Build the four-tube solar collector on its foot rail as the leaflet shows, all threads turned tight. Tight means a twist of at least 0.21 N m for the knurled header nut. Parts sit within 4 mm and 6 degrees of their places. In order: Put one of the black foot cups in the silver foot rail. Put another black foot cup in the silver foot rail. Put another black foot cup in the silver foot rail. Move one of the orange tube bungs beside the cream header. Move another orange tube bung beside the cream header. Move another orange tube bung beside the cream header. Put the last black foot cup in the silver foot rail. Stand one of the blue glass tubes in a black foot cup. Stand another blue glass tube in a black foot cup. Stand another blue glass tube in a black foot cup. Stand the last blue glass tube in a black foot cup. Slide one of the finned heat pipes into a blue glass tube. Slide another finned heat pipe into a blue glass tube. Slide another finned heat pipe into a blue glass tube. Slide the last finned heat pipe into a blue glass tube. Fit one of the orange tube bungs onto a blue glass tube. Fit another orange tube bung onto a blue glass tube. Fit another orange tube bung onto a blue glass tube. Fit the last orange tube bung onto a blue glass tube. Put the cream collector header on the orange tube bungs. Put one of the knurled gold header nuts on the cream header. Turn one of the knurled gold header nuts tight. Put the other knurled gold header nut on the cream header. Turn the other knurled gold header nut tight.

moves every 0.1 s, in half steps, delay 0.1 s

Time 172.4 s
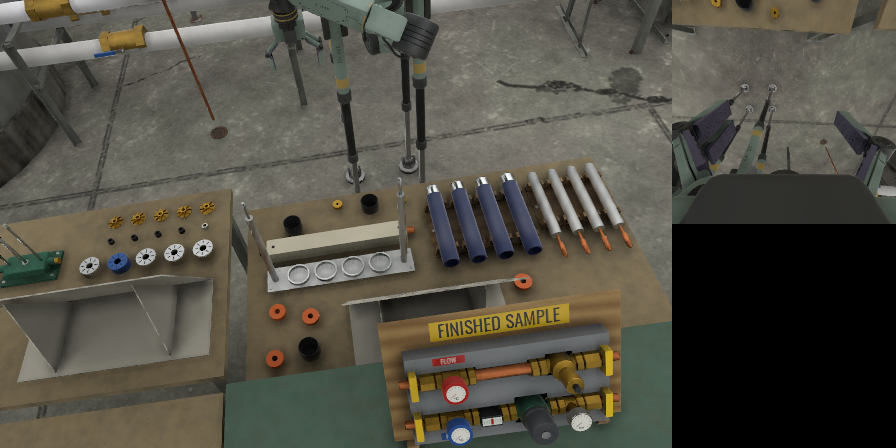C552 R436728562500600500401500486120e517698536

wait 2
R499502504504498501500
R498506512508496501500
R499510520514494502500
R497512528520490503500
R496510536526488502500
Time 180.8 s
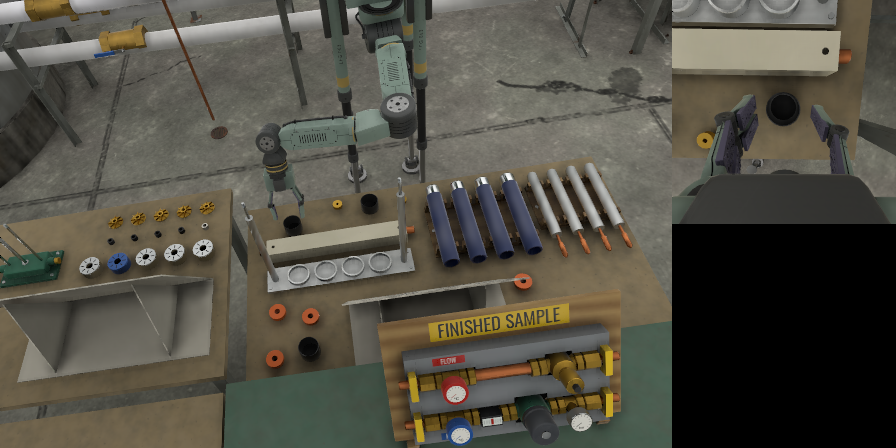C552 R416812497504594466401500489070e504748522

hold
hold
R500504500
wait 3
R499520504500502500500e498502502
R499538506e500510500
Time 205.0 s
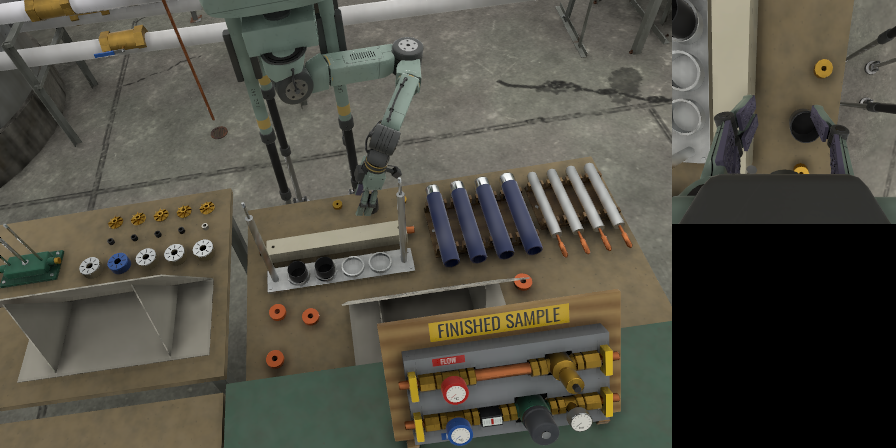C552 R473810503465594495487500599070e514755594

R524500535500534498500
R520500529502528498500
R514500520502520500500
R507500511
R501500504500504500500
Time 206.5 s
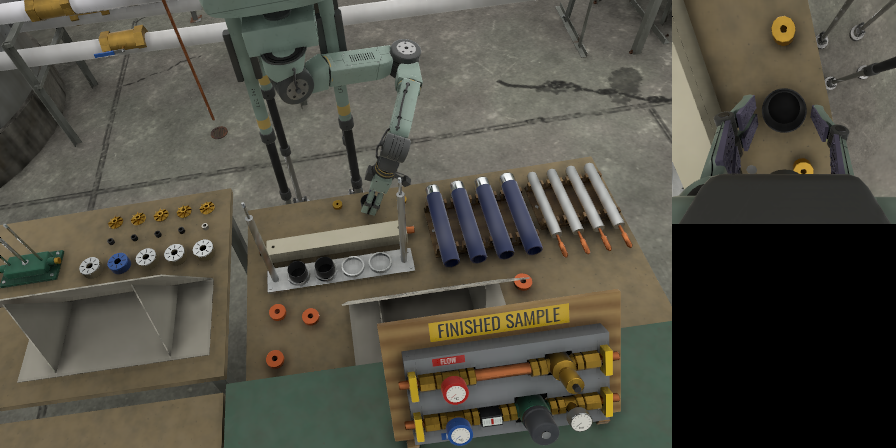C552 R479822512465594506516500599070e512760598

R500506500
hold
R500500500500500500474
hold
hold
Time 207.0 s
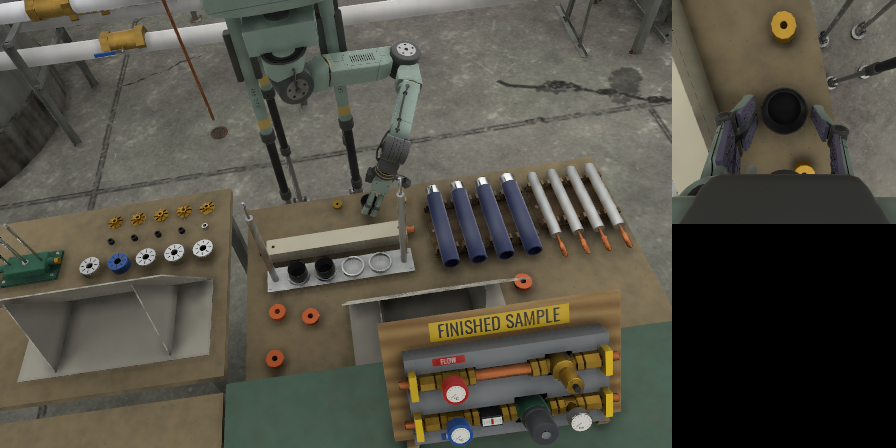C552 R479824512466594505516500599068e512761598

hold
hold
hold
hold
hold
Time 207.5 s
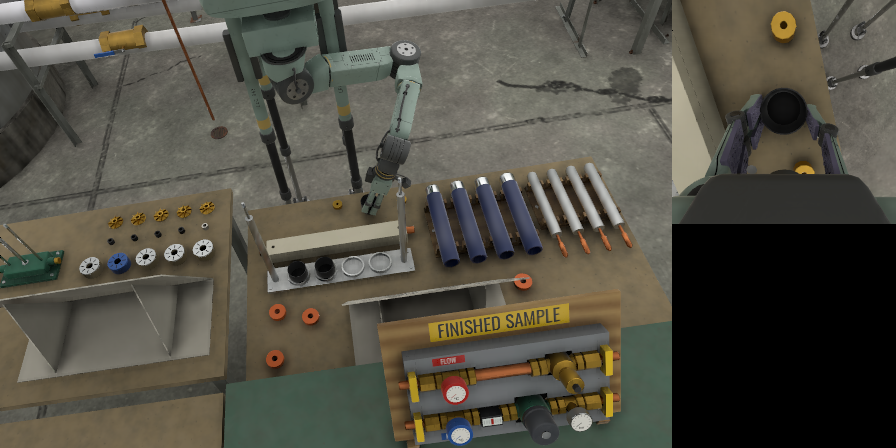C552 R479824512466594506516500599053e512761598

hold
hold
R500468498500498500500
R499436494500494498500
R496430485498488498500e507466495
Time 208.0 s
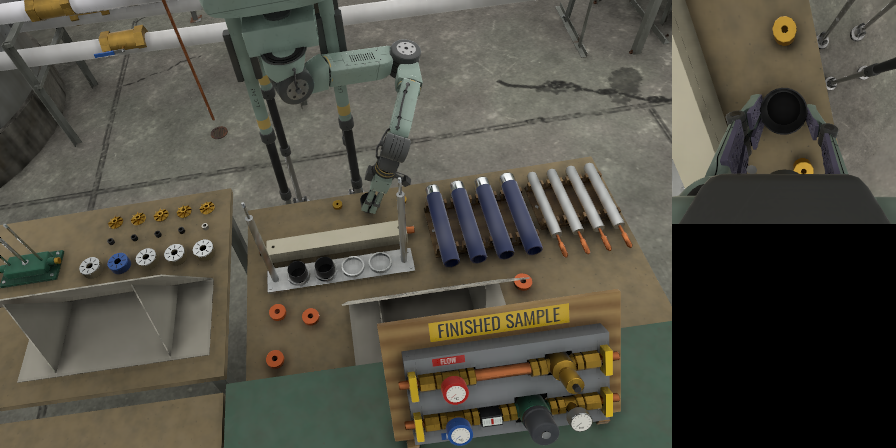C552 R479819511466594505515500599053e512760598

R493444477498480500500e506472489
R491460464498470502500e506482487
R489474460498466502500
R488480456498464500500
R488482454498462500500
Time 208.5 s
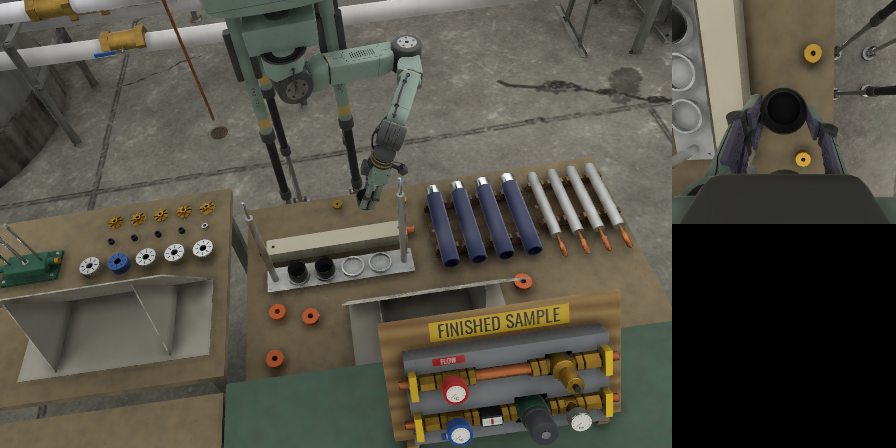C552 R477808503466594496492501600053e514754595

R487486448498462500500
R485490442498462500500e511492465
R483496433500462500500e513492449
R481500429500460502500e511492443
R479504427500462502500
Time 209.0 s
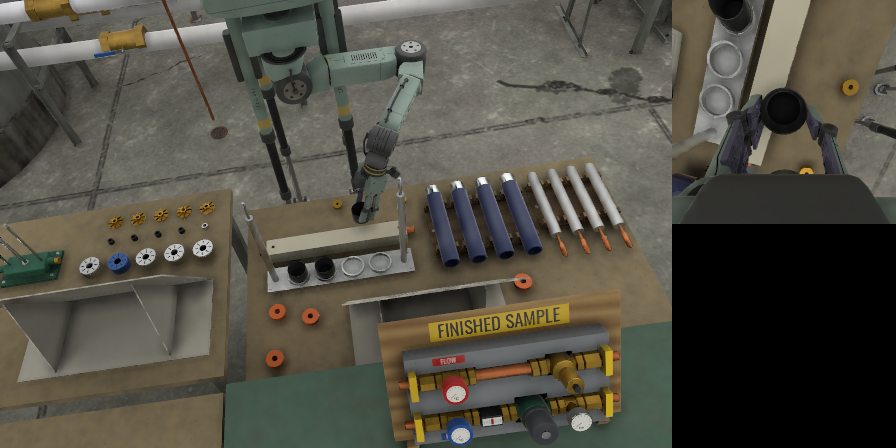C552 R473805488470594485458501591053e516752586

R480506425498462500500
R480508423500462500500
R480510423500460502500
R479512427500462502500e501494434
R481512433498466500500e496496435
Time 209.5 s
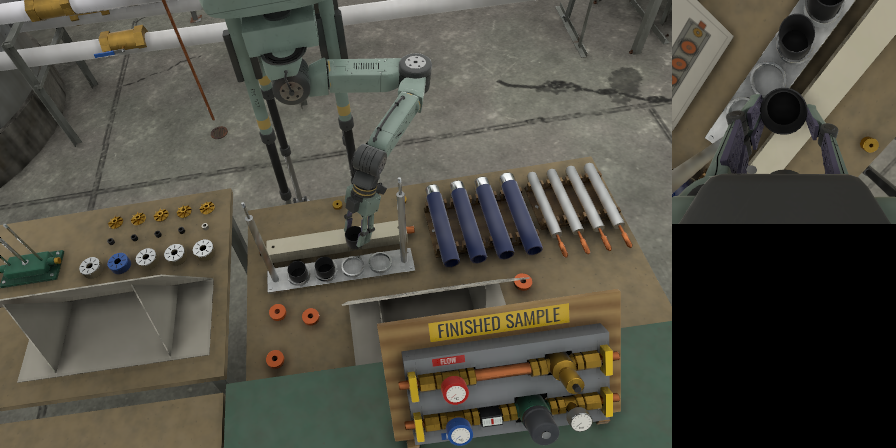C552 R467807468475594476430500571053e518752568

R483516443498472500500e495500445
R487520458500480500500e497510463
R495528479500488500500e495516477
R499532492e499516496
R500524498
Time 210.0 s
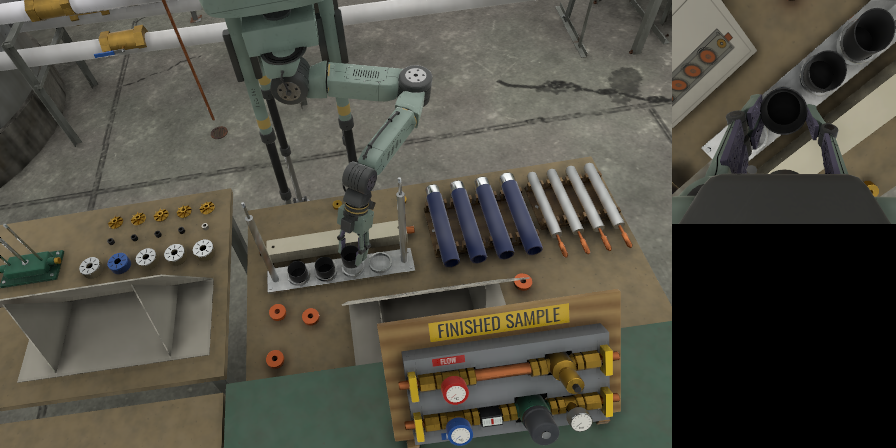C552 R464813457481594472417500556053e517753555

hold
hold
hold
R500502500
R500508500
R500510500
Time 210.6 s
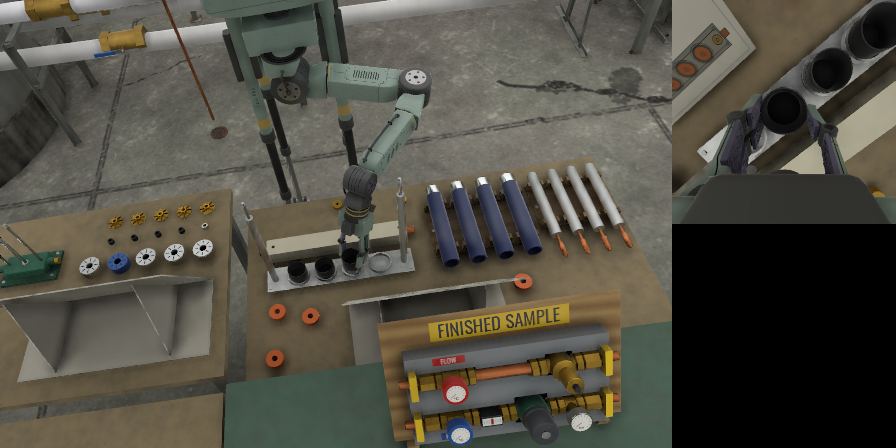C552 R464815457481594471417500556053e517754555

R500512500502500500500
R500512500
R498512500
R500512500
R500512500
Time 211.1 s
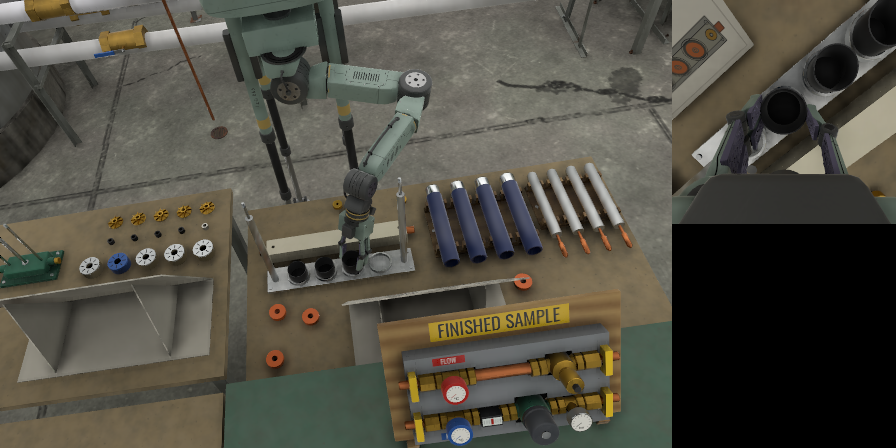C552 R464818457481594472417500556053e517756555

R500512500
R500510500
R500510500
hold
hold
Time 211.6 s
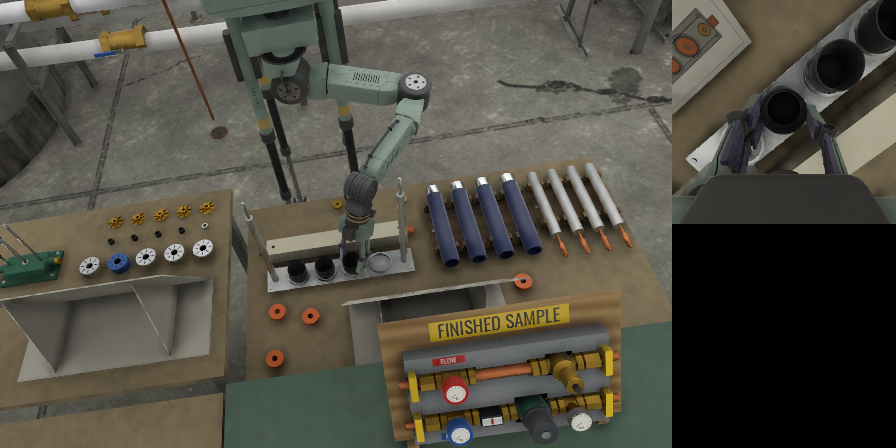C552 R464821457481594472417500556053e516757555

R500500500500500500500
hold
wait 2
R500500500500500500510
hold
hold
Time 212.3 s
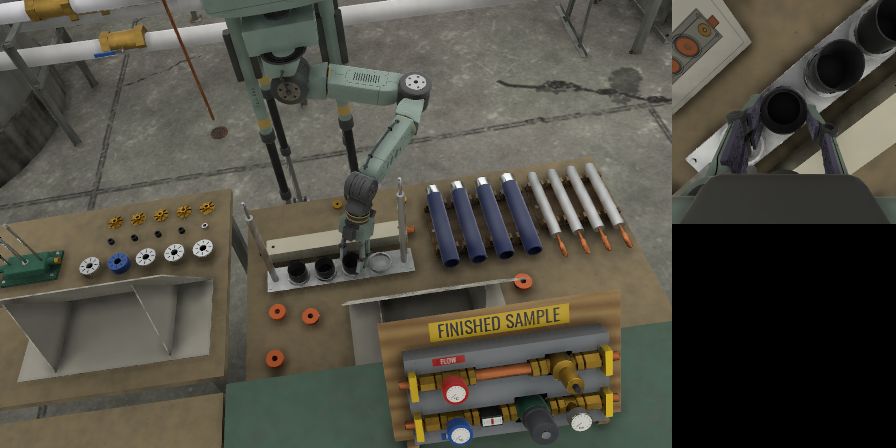C552 R464821457480594472417500556054e516758555

hold
R500498500
R500482500502500500500
R500464500
R500452500
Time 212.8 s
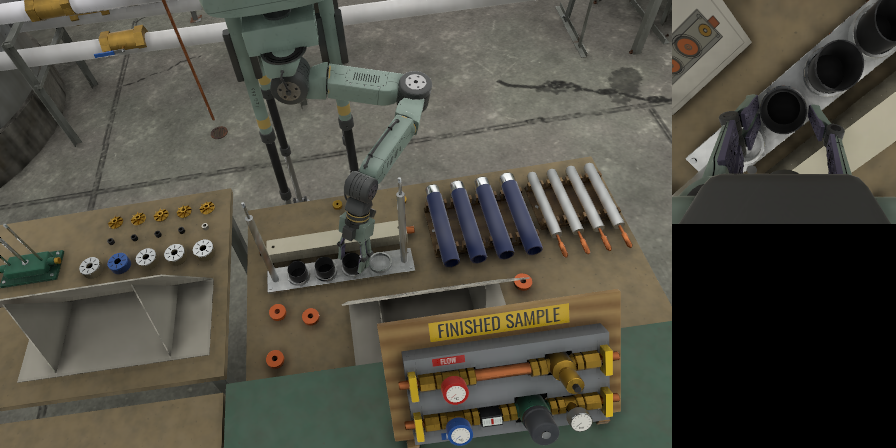C552 R464819457480594472417499556063e516757555

R500456500
R500470500
hold
hold
hold
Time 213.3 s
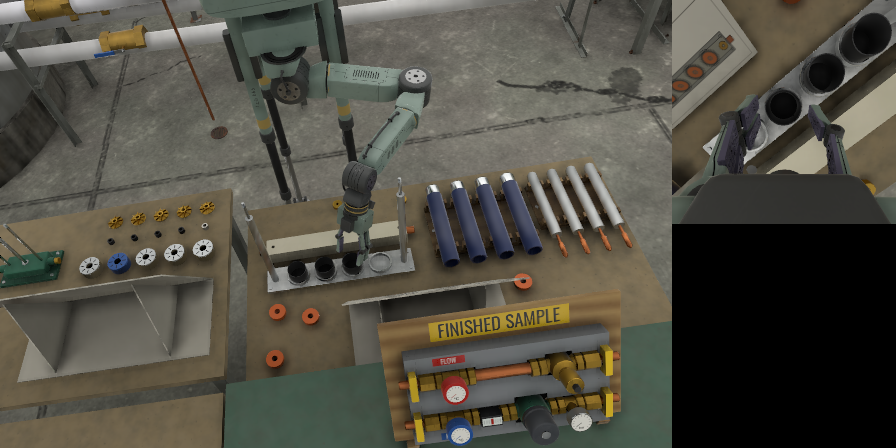C552 R464811457480594472417499556063e517753554

hold
R474498484498504498500e496488471
R448496467499508496500
R426496452499512496500
R420496447499514496500
R416498447499516496500
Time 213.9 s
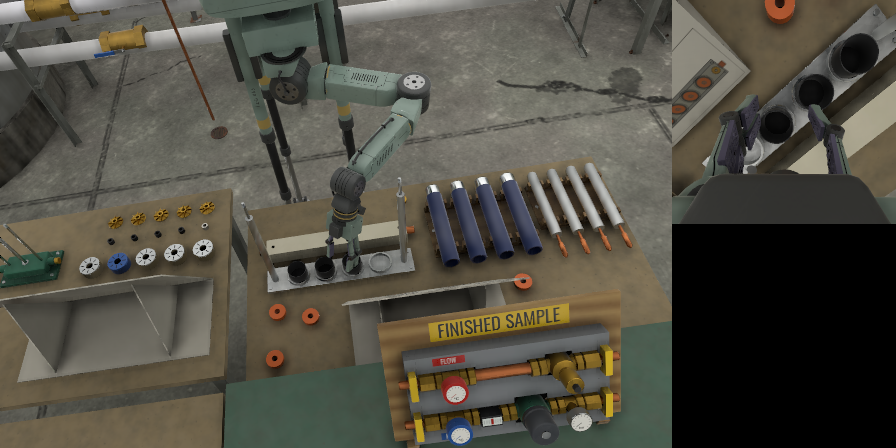C552 R455810451481594473420501560063e515751544

R416500449501518496500e462490406
R416504447504520499500e454492405
R416508447506520499500e447500408
R418510447506518499500e441504412
R416512447504516499500e438502417
